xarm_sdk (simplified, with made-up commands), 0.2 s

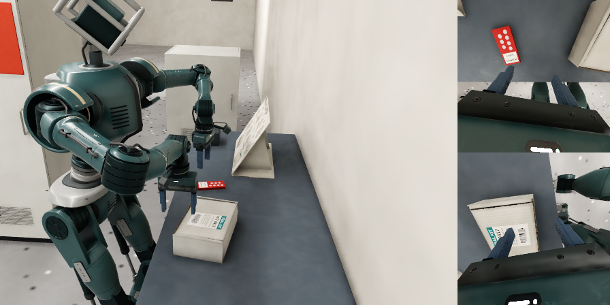R 316 -83 142, 0 0 -100, -99 -15 0, 80. L 294 234 160, -1 0 -100, -1 -100 0, 76. Base. Camera 679 -975 753, -21 89 -40, 97 25 4
right.set_servo_cartesian([316.4, -82.6, 141.6, -179.8, -0.2, -81.5])
right.set_gripper_position(621)
left.set_servo_cartesian([294.4, 234.2, 159.5, 179.7, 0.4, -0.6])
left.set_gripper_position(585)
base.move(0.0, 0.0, 0.0)

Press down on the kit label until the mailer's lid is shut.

right.set_servo_cartesian([312.0, -113.2, 145.5, -180.1, -0.5, -67.5])
left.set_servo_cartesian([294.4, 234.1, 159.5, 179.8, 0.4, -0.6])
base.move(-0.1, 0.2, 0.0)
